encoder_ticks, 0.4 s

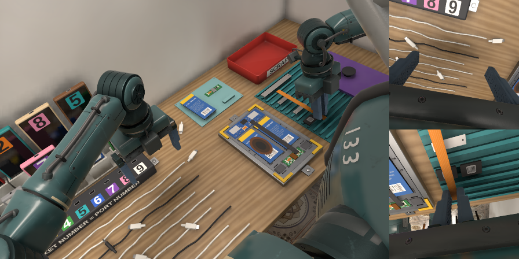R joints 69 64 -89 119 -95 86 -125, 324 -264 49, -24 1 -97, 0 -100 -1, 11. L joints 80 37 -83 101 82 -93 63, 459 144 128, 0 0 -100, 0 -100 0, 110. Torso joints 397. Base. Camera 64 247 655, 57 -32 -76, -63 -76 -16
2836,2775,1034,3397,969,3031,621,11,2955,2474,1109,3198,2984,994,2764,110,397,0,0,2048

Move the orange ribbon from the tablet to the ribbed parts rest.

2817,2898,1044,3323,976,3012,425,8,2956,2474,1109,3198,2984,993,2764,110,397,0,0,2048
